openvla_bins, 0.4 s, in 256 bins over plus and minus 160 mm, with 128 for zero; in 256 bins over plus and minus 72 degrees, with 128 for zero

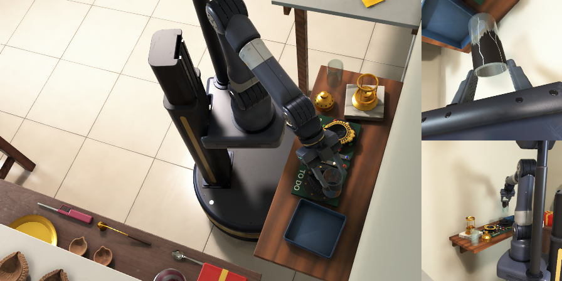R 338 99 1360, 49 79 37, 83 -56 10, 53. Camera 1514, -19 -44 -88

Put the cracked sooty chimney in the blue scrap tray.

105 198 153 131 134 141 117
